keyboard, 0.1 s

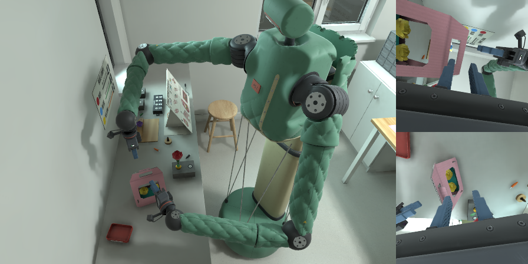R -317 952 853, 0 100 0, -35 0 94, 40. L -224 1031 718, -56 -2 83, 1 -100 -2, 28. Base. Camera 1244, -1 69 72, 100 1 0

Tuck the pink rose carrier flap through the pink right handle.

esc
